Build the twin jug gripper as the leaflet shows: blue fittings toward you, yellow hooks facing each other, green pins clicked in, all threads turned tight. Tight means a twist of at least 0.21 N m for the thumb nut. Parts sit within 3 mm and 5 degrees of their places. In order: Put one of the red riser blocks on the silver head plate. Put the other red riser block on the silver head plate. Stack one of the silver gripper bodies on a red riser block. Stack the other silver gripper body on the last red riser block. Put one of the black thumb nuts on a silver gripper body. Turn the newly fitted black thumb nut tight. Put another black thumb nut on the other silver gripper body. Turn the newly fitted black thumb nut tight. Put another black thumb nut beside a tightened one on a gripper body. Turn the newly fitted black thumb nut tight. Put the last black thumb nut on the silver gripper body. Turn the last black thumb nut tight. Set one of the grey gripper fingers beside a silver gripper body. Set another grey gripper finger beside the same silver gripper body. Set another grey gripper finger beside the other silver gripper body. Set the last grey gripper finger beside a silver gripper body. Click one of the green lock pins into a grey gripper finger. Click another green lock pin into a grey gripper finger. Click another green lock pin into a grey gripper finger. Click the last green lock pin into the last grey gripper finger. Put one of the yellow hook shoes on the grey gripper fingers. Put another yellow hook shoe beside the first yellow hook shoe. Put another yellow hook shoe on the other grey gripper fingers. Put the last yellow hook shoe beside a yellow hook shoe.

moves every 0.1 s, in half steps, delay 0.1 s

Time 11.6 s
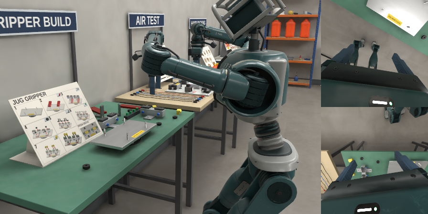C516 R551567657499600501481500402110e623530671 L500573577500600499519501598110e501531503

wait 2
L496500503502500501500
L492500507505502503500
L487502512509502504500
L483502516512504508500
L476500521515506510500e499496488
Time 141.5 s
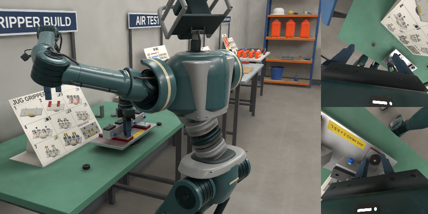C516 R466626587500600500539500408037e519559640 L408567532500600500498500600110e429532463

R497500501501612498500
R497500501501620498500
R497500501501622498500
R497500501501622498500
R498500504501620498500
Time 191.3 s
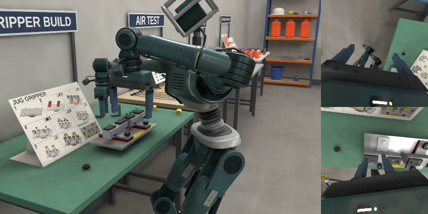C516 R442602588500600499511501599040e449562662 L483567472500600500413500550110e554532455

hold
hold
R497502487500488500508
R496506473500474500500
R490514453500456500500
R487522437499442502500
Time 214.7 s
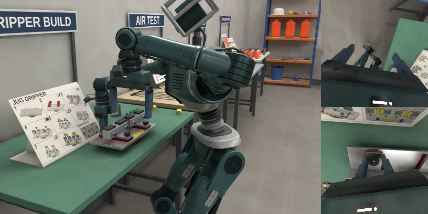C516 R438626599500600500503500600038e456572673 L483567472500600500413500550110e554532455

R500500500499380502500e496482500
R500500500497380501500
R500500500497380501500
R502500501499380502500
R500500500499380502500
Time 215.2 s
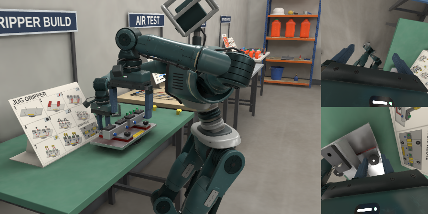C516 R438626599500600499412500547038e455569673 L483567472500600500413500550110e554531455

R500500500497380501500
R500500500498380499500
R500500500499380502500e496482500
R499500497499380502500
R500500500499380502500
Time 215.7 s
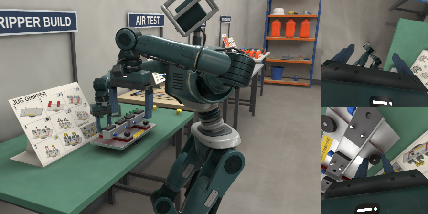C516 R438626599500600500418499443038e454566673 L483567472500600500413500550110e554532455

R500500500498380499500
R500500500498380499500
R500500500497380501500
R500500500497380501500
R500500500499380502500
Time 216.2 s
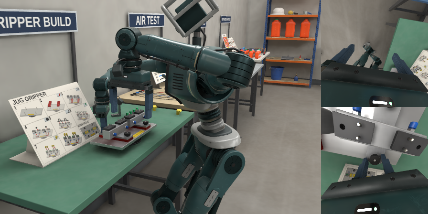C516 R438626599500600500504500400038e454564673 L483567472500600500413500550110e554532455

R500500500499380502500e496484498
R500500500499396502462
R500500500500478500500
R500500500501566498500
R497500501501612498500
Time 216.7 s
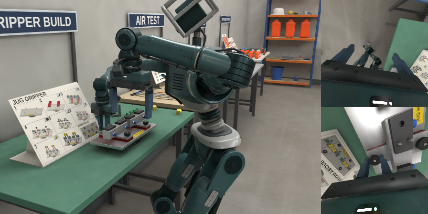C516 R438626599500600500582500443028e453561673 L483567472500600500413500550110e554532455

R497500501503622499500
R497500501503624499500
R497500501503624499500
R496500503503622499500
R496500503503622499500
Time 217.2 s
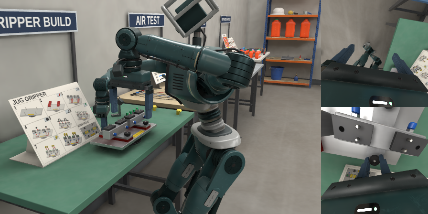C516 R439626599500600499491499400027e454564673 L483567472500600500413500550110e554532455

R496500503503624499500
R496500503504624497500
R498500504504622497500
R498500504504622497500
R498500504504622497500e501504498
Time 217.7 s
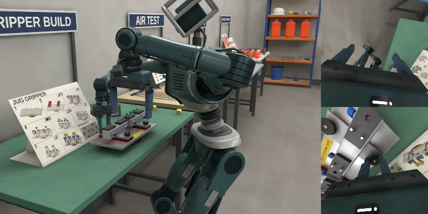C516 R438626599499600499407499463027e455567673 L483567472500600500413500550110e554532455

R498500504504624497500
R498500504504624497500
R500500504502622496500
R500500504502622496500
R500500504502624496500
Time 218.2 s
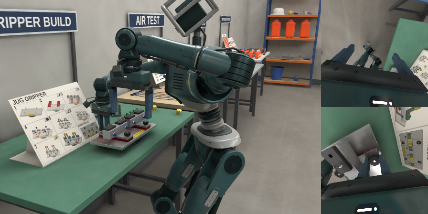C516 R438626599499600499419499558027e455569673 L483567472500600500413500550110e554531455

R500500504502624496500
R500500504502622496500
R501500503502622496500e502508501
R501500503502622496500
R501500503502622496500
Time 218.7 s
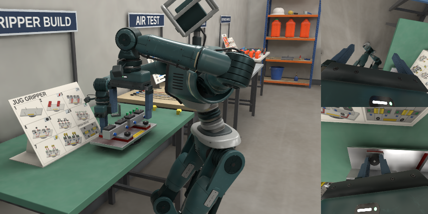C516 R438626599499600499526501597027e456573673 L483567472500600500413500550110e554532455

R499500502502622496500
R499500502504620497500
R499500502504612497500
R499500502502572496500
R499500502501528498500
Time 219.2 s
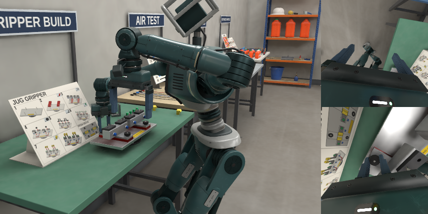C516 R438626599499600499598501521027e457577673 L483567472500600500413500550110e554532455

hold
hold
R499500502501452498511
R499500502500404500500
R500500500500384500500
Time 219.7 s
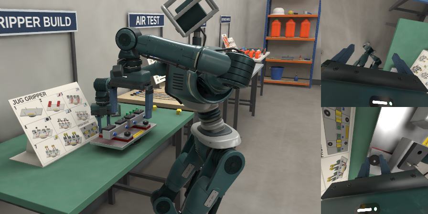C516 R438626599499600500598501522030e457577673 L483567472500600500413500550110e554532455

R501500498498382499500e495482502
R499500497497382501500
R499500502499384502500
R500500500499384502500
R501500498497382501500
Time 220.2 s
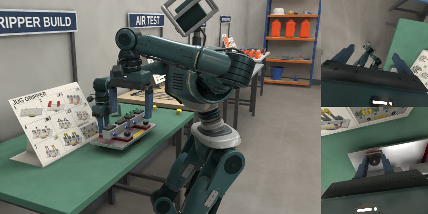C516 R438626599500600500528500596038e456573673 L483567472500600500413500550110e554532455

R500500500497382501500
R502500501499382502500e496482500
R500500500499384502500
R500498500500384500500
R500500500498384499500
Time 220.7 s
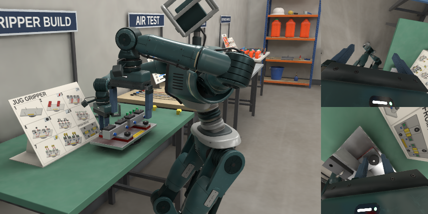C516 R438626599499600500436500577038e455569673 L483567472500600500413500550110e554531455

R501500498497382501500
R500500500497382501500
R500500500499382502500
R500500500499384502500e497486501
R500500500497384501500
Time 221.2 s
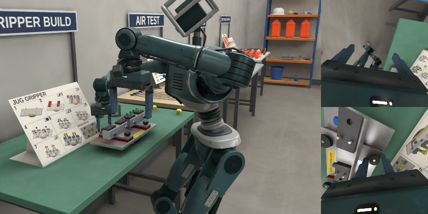C516 R438626599500600500405500470038e454567673 L483567472500600500413500550110e554531455

R500500500498384499500
R500500500500384500500
R500500500499382502500
R500500500497382501500
R500500500497384501500e497484501
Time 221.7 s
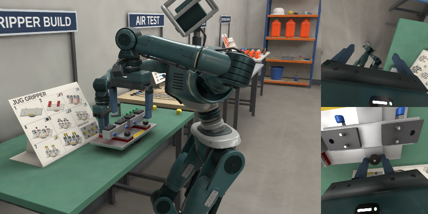C516 R438626599500600500481500402038e454565673 L483567472500600500413500550110e554531455

R500500500497384501500
R500498500499382502500
R500500500500398500462
R500500500500480500500
R500500500500566500500
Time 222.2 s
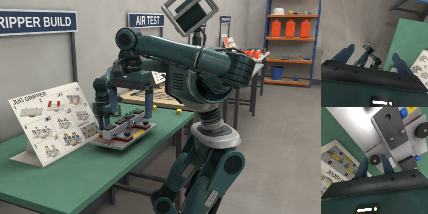C516 R438626599500600500575500434035e453562673 L483567472500600500413500550110e554532455

R497500501503610499500
R499500502503620499500
R499500502503620499500
R499500502503620499500
R499500502503620499500
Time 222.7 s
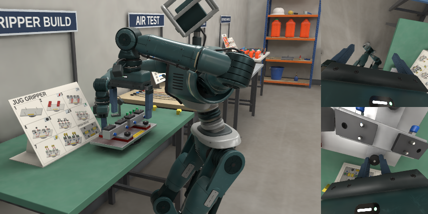C516 R438626599500600499499499400027e454564673 L483567472500600500413500550110e554532455

R498500504504620497500e500502500
R498500504504620497500
R498500504504620497500
R498500504504620497500
R498500504504618497500
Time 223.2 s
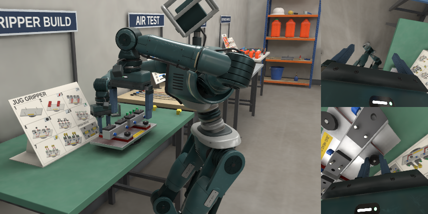C516 R438626599499600499410499456027e454566673 L483567472500600500413500550110e554532455

R498500504504618497500
R498500504502620496500
R498500504502620496500
R498500504502620496500
R498500504502620496500
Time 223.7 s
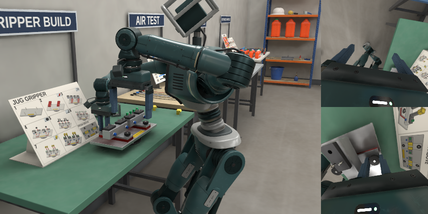C516 R438626599499600499419500559027e455569673 L483567472500600500413500550110e554532455

R498500504502620496500
R498500504504620497500
R498500504504622497500e501506498
R498500504503624499500
R498500504503616499500
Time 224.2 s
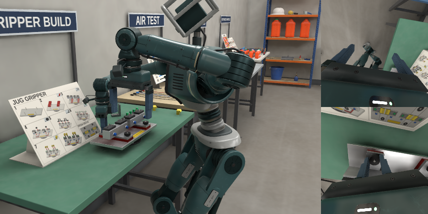C516 R438626599500600499503501600029e456572673 L483567472500600500413500550110e554532455

R501500503501574498500
R502500501500528500500
hold
hold
R500500500501540498500
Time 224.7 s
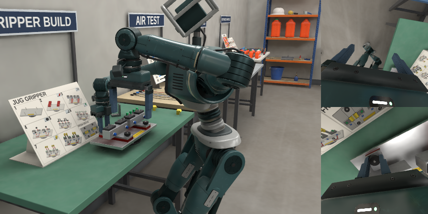C516 R438626599500600499563501577027e456574673 L483567472500600500413500550110e554532455

R500500500501572498500
R499500502502558501500
R500500500502524501500
hold
hold
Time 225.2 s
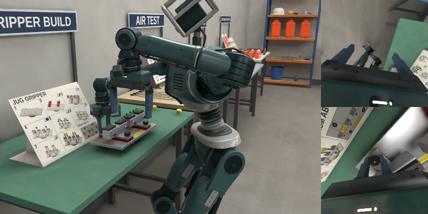C516 R438626599499600500586501552029e457575673 L483567472500600500413500550110e554532455

R501500498498502499511
hold
hold
hold
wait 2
R499484502
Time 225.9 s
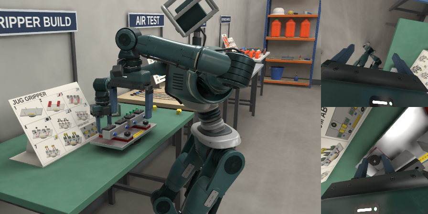C516 R438626599500600499586501550040e457575673 L483567472500600500413500550110e554532455

R499464502500500500492
R497440510500502500500
R496428527502506501500
R487438558500512500500
R481460587500520500500
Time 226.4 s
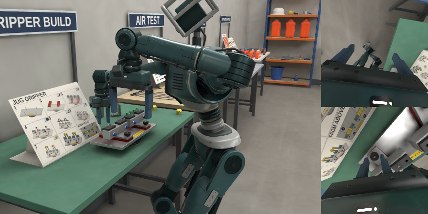C516 R438615602499600500587501549032e456571675 L483567472500600500413500550110e554532455

R478476603501524498500
R476484606501524498500
R476490606500524500500
R476492606500524500500
R478494607500524500500
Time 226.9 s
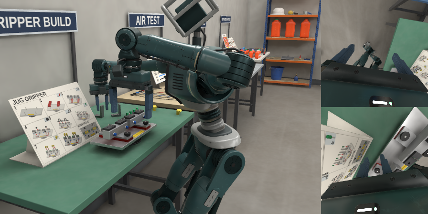C516 R432608628500600499595500530032e468564694 L483567472500600500413500550110e554532455

R476498606502524501500
R475500608502524501500
R475500608500526500500
R476504606500526500500
R476506606500524500500
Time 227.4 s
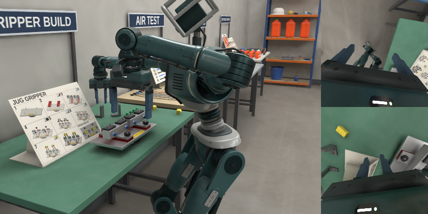C516 R426607657500600499600500507032e483559707 L483567472500600500413500550110e554532455

R474508606500524500500
R476510606502524501500
R475514604502524501500
R476518602500524500500
R479522590500522500500
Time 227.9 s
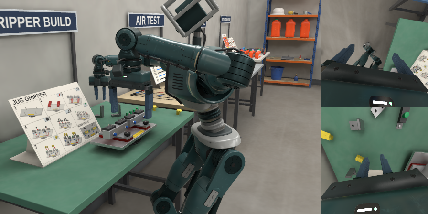C516 R419610686500600499599500485032e491556711 L483567472500600500413500550110e554532455

R482526576502518501500
R487528558502512501500
R490528542502510501500
R493522523
R496518509
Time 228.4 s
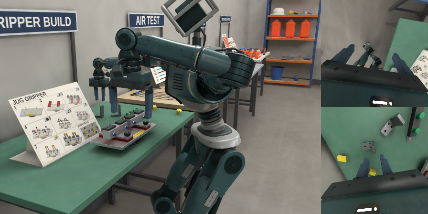C516 R415617705500600499595500470032e491557711 L483567472500600500413500550110e554532455

R499510502500500500500
hold
hold
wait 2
R507510504500502500500
R514522507500504500500
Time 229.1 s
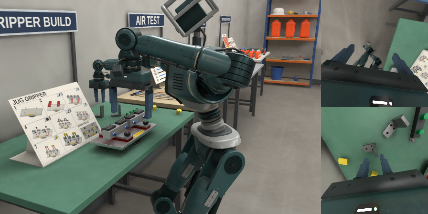C516 R415619706500600500595500469032e490558710 L483567472500600500413500550110e554532455

R513536506500504500500
R504546504
R500548500
R500544500
R500536500
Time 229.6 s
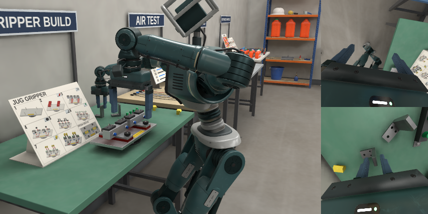C516 R417629707500600500594500467032e491559711 L483567472500600500413500550110e554532455

R500528500
R500518500
R500510500e494494499
Re498494499
hold
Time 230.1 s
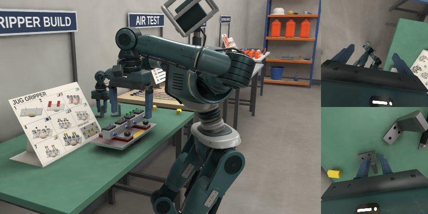C516 R417636707500600500595500467032e490560710 L483567472500600500413500550110e554532455

hold
R500500500500500500468
hold
hold
hold
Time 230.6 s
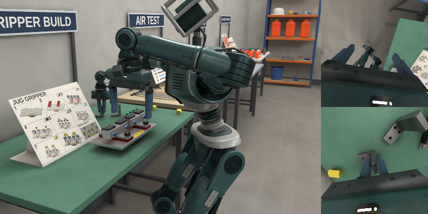C516 R417635707500600500595500467015e490560710 L483567472500600500413500550110e554532455

hold
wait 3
R501484498500498500500
R503466495500492500500
R506452479500472500500
R513448460500450500500
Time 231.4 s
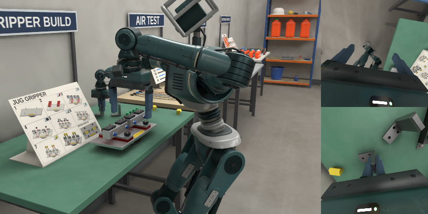C516 R417632706500600500595500470010e491559711 L483567472500600500413500550110e554532455

R519454449500436500500
R520460447499430502500
R521468445500428500500
R521472445500428500500
R519476445500428500500
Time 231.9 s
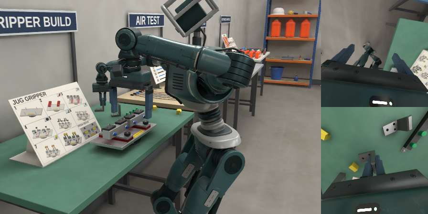C516 R422621694500600500597500526010e494555712 L483567472500600500413500550110e554532455

R519476445500428500500
R519478445500428500500
R519480445497428501500
R521482445498428499500
R521482445500428500500
